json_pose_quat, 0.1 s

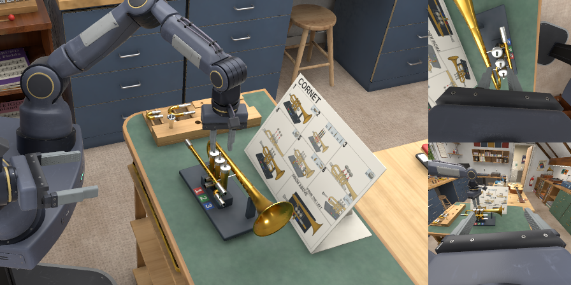R 292 -264 399, 86 48 -15, 50 -86 13, 110. L 548 88 196, 1 0 -100, -98 -19 -1, 33. Base. Camera 541 -982 1130, -1 76 -65, 99 7 7
{"right": {"position": [0.292, -0.264, 0.399], "rotation": [0.123, -0.718, -0.239, -0.642], "gripper": 0.110}, "left": {"position": [0.548, 0.088, 0.196], "rotation": [0.002, -0.772, 0.636, -0.004], "gripper": 0.033}, "base": [0.000, 0.000, 0.000]}

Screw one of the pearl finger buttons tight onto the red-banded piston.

{"right": {"position": [0.292, -0.264, 0.398]}, "left": {"position": [0.553, 0.124, 0.229], "rotation": [0.013, -0.841, 0.539, -0.035]}}
